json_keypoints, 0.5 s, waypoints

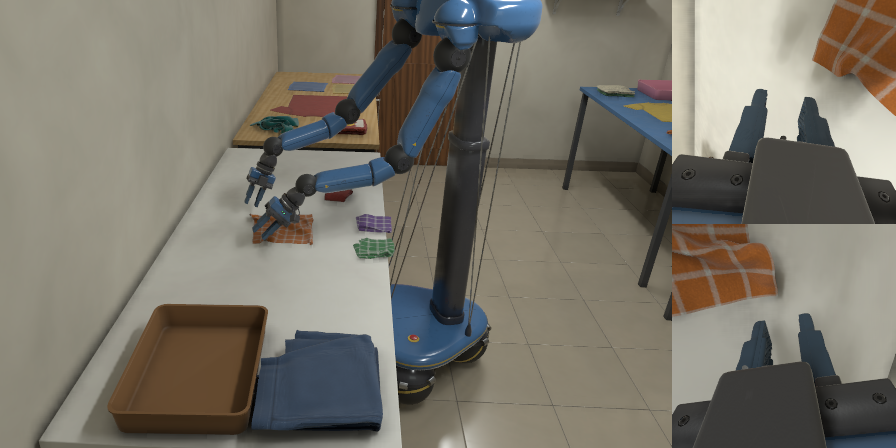R 702 -62 51, 41 14 -90, 91 1 42, 29. L 696 207 62, 71 0 -70, -70 0 -71, 32. Base. Camera 825 1898 950, -20 -87 -45, -98 21 2
{"right": {"points": [652.9, -78.7, 158.7, 680.1, -61.9, 40.5, 724.2, -61.6, 60.6]}, "left": {"points": [610.6, 207.1, 146.1, 677.6, 206.9, 43.2, 714.1, 207.1, 80.1]}, "base": [0.0, 0.0, 0.000]}

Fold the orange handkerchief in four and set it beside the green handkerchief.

{"right": {"points": [645.5, -80.0, 196.6, 660.9, -63.7, 75.4, 713.2, -63.5, 95.0]}, "left": {"points": [603.5, 204.5, 189.6, 650.0, 204.6, 75.2, 697.2, 205.0, 109.2]}, "base": [0.1, 0.0, 0.000]}
